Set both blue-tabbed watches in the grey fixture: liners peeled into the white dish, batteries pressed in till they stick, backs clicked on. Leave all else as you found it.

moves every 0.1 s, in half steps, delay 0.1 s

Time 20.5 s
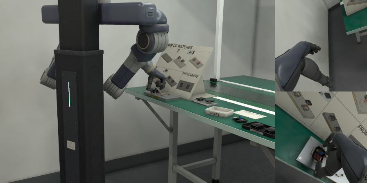C511 R524591715500600500584500554031t516515608i516579608m506544573r490539564l478539558e473569634 L429562751500600500442500419096t515512623i521394624m504394625r487393622l472396602e387571692

R501468492r500500502
R501472494
R501482494r500501501
R501492496r500501501
hold
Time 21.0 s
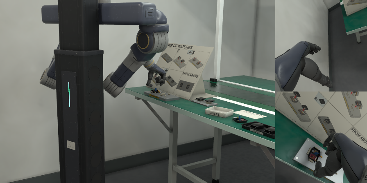C511 R524586714500600500584500554031t516515608i516579608m506543574r490540566l479539559e472568635 L429562751500600500442500419096t515512623i521394624m504394625r487393622l472396602e387571692

hold
hold
R500498498e522514500
Re547532501
Re555536501
Re555532503
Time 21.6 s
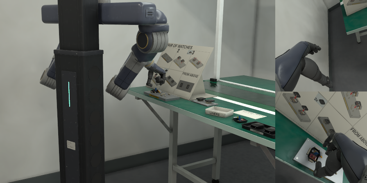C511 R524586714500600500584500554031t516515608i516579608m506543574r490540566l479539559e480573635 L429562751500600500442500419096t515512623i521394624m504394625r487393622l472396602e387571692

Re555526503
Re555522503
Re553518503
Re551514504
Re551510504
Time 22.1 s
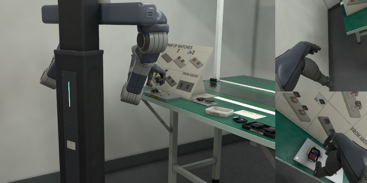C511 R524586714500600500584500554031t516515608i516579608m506543574r490540566l479539559e495579635 L429562751500600500442500419096t515512623i521394624m504394625r487393622l472396602e387571692

Re550508506
Re548506506
Re548504506
Re548502506
Re548500506
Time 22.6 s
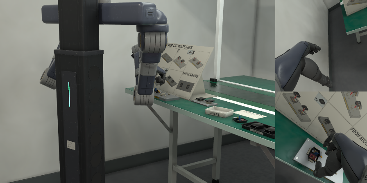C511 R524586714500600500584500554031t516515608i516579608m506543574r490540566l479539559e508581637 L429562751500600500442500419096t515512623i521394624m504394625r487393622l472396602e387571691

Re548498506
Re548494508
Re548492508
Re548490508
Re548488508
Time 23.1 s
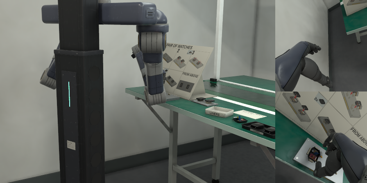C511 R524586714500600500584500554031t516515608i516579608m506543574r490540566l479539559e522579638 L429562751500600500442500419096t515512623i521394624m504394625r487393622l472396602e387571691

Re548486510
Re550482510
Re550478510
Re551476512
Re551472512
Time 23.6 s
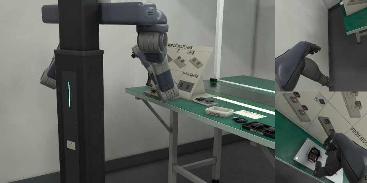C511 R524586714501600500584499554031t516515608i516579608m506543574r490540566l479539559e535574641 L429562751500600500442500419096t515512623i521394624m504394625r487393622l472396602e387571691

R500498498e551468512
Re551464512
Re547462513
R503490495
R507480491500498502500e517486503
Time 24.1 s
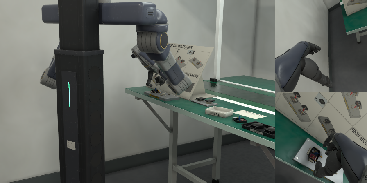C511 R524585714501600500584499554031t516515608i516579608m506543574r490540566l479539559e547566644 L429562751500600500442500419096t515512623i521394624m504394625r487393622l472396602e388571691

R519470467500486502500e531498479
R539464439500472500500
R554468418500460500500
R559474411500454500500
R558484409498448500500e541526376
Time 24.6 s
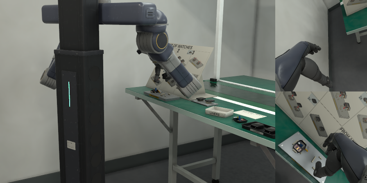C511 R535577698500600501566500575031t516515608i516579608m506543574r490540566l479539559e558570627 L429562751500600500441500419096t515512623i521394624m504394625r487393622l472396602e387571691

R558490409498442500500e526524364
R559494411500440500500
R559496413500438500500
R557498416500438500500
R554498420500438500500
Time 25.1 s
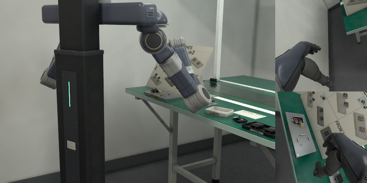C511 R550576674499600500515500599031t516515608i516579608m506543574r490540566l479539559e558576591 L429562751500600500442500419096t515512623i521394624m504394625r487393622l472396602e387571691

R552498423500436498500e481500436
R550500423500436498500
R548500423498436500500
R549500425498436500500
R549500425500436500500e535454454
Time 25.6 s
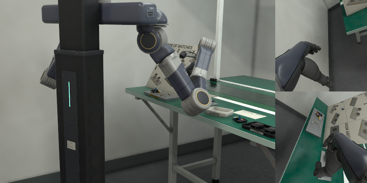C511 R564575654500600500456500590031t516515608i516579608m506543574r490540566l479539559e557573577 L429562751500600500442500419096t515512623i521394624m504394625r487393622l472396602e388571691

R549500425500436500500e547430438
R549500425498438500500e549414437
R548500423498438500500e544408446
R548500423500436500500e539406455
R550500421500436500500e535404464
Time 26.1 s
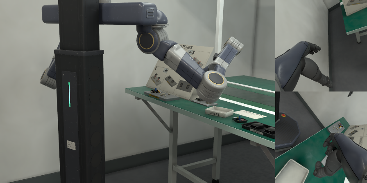C511 R578576633500600500413500550031t516515608i516579608m506543574r490540566l479539559e568550562 L429562751500600500442500419096t515512623i521394624m504394625r487393622l472396602e387571691

R554500418500438500500e530402473
R555502416500438500500e525402480
R557504412500438498500e520408489
R558508409500442498500e515410493
R557516412500448500500e512420500
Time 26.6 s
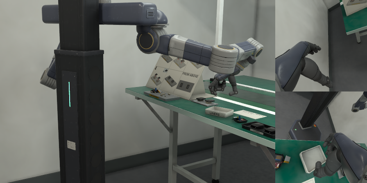C511 R594577610500600500400500495031t516515608i516579608m506543574r490540566l479539559e574525556 L429562751500600500442500419096t515512623i521394624m504394625r487393622l472396602e387571691

R555522416500452500500e509430505
R544526432500462498500e508446509
R530530450500474498500e508458513
R516528473500486500500e506476511
R505520491e506492509
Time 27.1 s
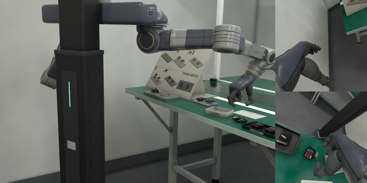C511 R604584593499600500406499466031t516515608i516579608m506543574r490540566l479539559e576511558 L429562751500600500442500419096t515512623i521394624m504394625r487393622l472396602e388571691

R500512500e503496506
hold
hold
hold
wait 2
R496500503
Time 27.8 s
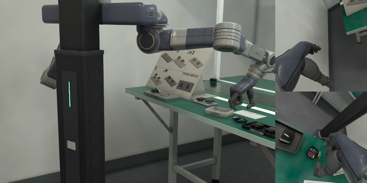C511 R605586593500600500406499466031t516515608i516579608m506543574r490540566l479539559e577511559 L429562751500600500442500419096t515512623i521394624m504394625r487393622l472396602e388571691

hold
R498498500
hold
hold
R495508493502502500500
R492518487502506500500
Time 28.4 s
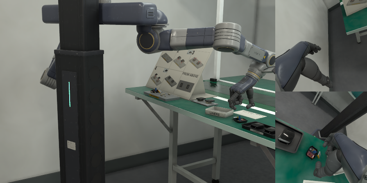C511 R604586593500600500406500466031t516515608i516579608m506543574r490540566l479539559e576511558 L429562751500600500442500419096t515512623i521394624m504394625r487393622l472396602e387571691

R491528483500510498500
R493534485500512498500
R494530491500510500500
R495522495
R498516498
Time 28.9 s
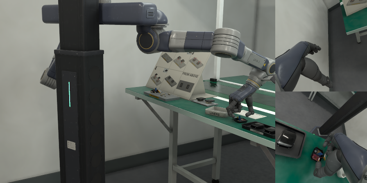C511 R603594590500600500403500474031t516515608i516579608m506543574r490540566l479539559e575516556 L429562751500600500442500419096t515512623i521394624m504394625r487393622l472396602e388571691

R500512500
R500506500e503500504
R498502498e503492504
R498500498e500496500
hold
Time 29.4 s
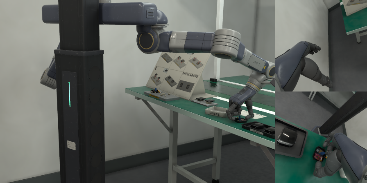C511 R603596590500600500404500474031t516515608i516579608m506543574r490540566l479539559e575516557 L429562751500600500442500419096t515512623i521394624m504394625r487393622l472396602e387571692

hold
hold
Rt500503499i500496499
Rt501504499i501495499
hold
Rt501505499i501495500
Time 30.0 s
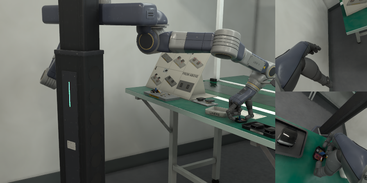C511 R603596590500600500404500474026t516518607i516575608m506543574r490540566l479539559e575517556 L429562751500600500442500419096t515512623i521394624m504394625r487393622l472396602e387571692

Ri500496500
hold
Rt499501499i500498499r500500499
Rt500504499i501495498m500500497r500500497l500501498
Rt500507498i501492497l501500497
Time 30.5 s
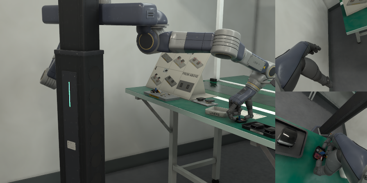C511 R603596590500600500404500474024t516519606i517573608m506543574r490540566l479539559e575517557 L429562751500600500442500419096t515512623i521394624m504394625r487393622l472396602e387571692

R498498500m500500497r500500497l501500497
R498494500t500509498i501491498m500500497r500500497l501501498
R500484500m500500497r500500497l501500498
R500476498m500500497r500500497l500500498
R498468498m500500497r500500497l500500498
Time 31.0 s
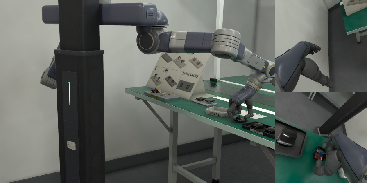C511 R603594591500600500404500474023t516520607i516572608m506543569r490540561l479540555e575515556 L429562751500600500442500419096t515512623i521394624m504394625r487393622l472396602e387571692

R498464498
R498470498m500500497r500501497l500501498
R500478498
R500488500
Ri502491496m500501498r499501499l500501499
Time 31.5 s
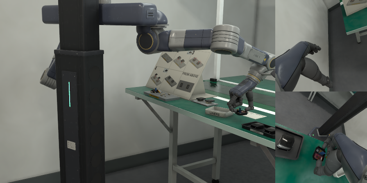C511 R603587590500600500404500474023t516520607i516572608m506543564r490541557l479541552e574512555 L429562751500600500442500419096t515512623i521394624m504394625r487393622l472396602e387571692

hold
hold
Ri501491497m500501499r500502499
Re500514498
Re496528490
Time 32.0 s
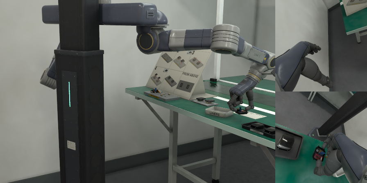C511 R603587590500600500404500474024t516520607i517572608m506545562r490543556l478542551e574513555 L429562751500600500442500419096t515512623i521394624m504394625r487393622l472396602e387571692

R498496498e495528493
R496488501
R490476514500506500500
R472466541500520500500
R456464564500536500500
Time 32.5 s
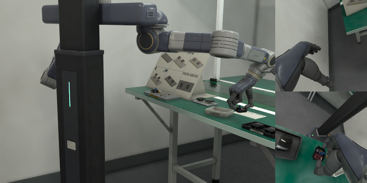C511 R601583593500600500403500478024t516520607i517572608m506545562r490543556l478542551e573516553 L429562751500600500442500419096t515512623i521394624m504394625r487393622l472396602e387571692

R448468577500548500500e494496491
R446474582502554500500e492496489
R446482582502558500500e490506487
R448488577502562500500e488512486
R451492575502562502500e485508482
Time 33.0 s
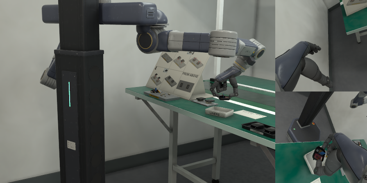C511 R587577614501600500403501525024t516520607i517572608m506545562r490543556l478542551e570517550 L429562751500600500442500419096t515512623i521394624m504394625r487393622l472396602e388571691

R453496572502562502500e483510481
R454498568502562500500e483506483
R456500566502562500500e483500483
R458500566502562500500e488492488
R458500564502562500500e493484493
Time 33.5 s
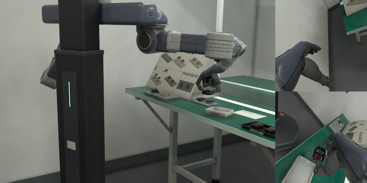C511 R575576634500600499433500574024t516520607i517572608m506545562r490543556l478542551e567516546 L429562751500600500442500419096t515512623i521394624m504394625r487393622l472396602e387571692

R460500563502562500500e500472502
R461500561502560500500e510454515
R464500554502556500500
R466498550502550500500
R467498546502544500500e527438554
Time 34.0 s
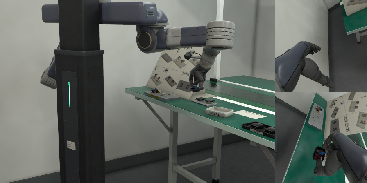C511 R565576650500600499482501598024t516520607i517572608m506545562r490543556l478542551e570503552 L429562751500600500441500419096t515512623i521394624m504394625r487393622l472396602e388571691

R469500544502540500500e531472552
R472500541502540500500e534514549
R471498543502542500500e544538556
R468498550500548500500
R465500558500552500500
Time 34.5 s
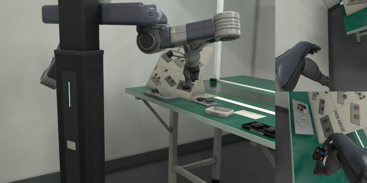C511 R556576662500600499520501598024t516520607i517572608m506545562r490543556l478542551e581506569 L429562751500600500442500419096t515512623i521394624m504394625r487393622l472396602e388571691

R459502570502558500500
R454504576502562500500
R450510581502562500500e502540708
R446518582500558498500e474536701
R446526578500552498500e451540674
